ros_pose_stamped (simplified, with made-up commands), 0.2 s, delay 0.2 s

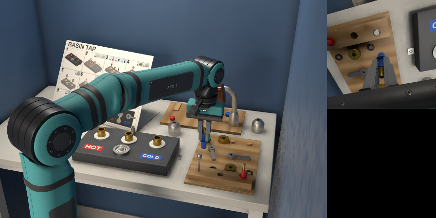R 566 -237 128, -1 0 -100, -3 100 0, 10. Camera -547 -460 837, 84 27 -47, 31 -95 0
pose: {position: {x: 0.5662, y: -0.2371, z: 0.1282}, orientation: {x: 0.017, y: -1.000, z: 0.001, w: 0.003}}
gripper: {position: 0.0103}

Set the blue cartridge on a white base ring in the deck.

pose: {position: {x: 0.5998, y: -0.1224, z: 0.1402}, orientation: {x: 0.017, y: -1.000, z: -0.002, w: 0.002}}
gripper: {position: 0.0000}
